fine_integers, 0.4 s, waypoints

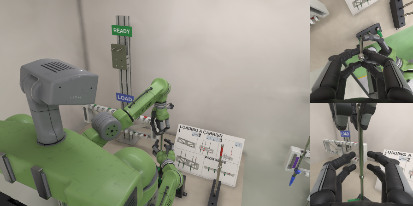R 610 -84 322, 84 54 0, 54 -84 1, 27, tips 18 -21 147, 18 22 147, -18 22 146, -18 -21 146. L 598 -73 407, 0 0 -100, -46 -89 0, 6, tips 18 10 146, 18 -11 146, -18 -5 146, -18 6 146. Base. Camera -274 -407 1056, 82 34 -46, 39 -92 2
61000,-8352,32181,-18910,-5640,-19039,2665,1807,-2096,14653,1842,2169,14671,-1842,2155,14634,-1842,-2137,14648,59753,-7346,40709,30519,-7397,50,551,1807,1043,14608,1842,-1108,14592,-1842,-504,14553,-1842,583,14555,0,0,0

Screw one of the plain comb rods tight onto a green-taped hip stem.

61052,-8393,32063,-17688,-7223,-17726,2668,1805,-2105,14651,1842,2180,14666,-1842,2167,14629,-1842,-2108,14641,60984,-6421,40722,24910,-19125,-18,0,1792,-33,14133,1842,547,13835,-1842,901,13838,-1842,-810,13825,0,0,1
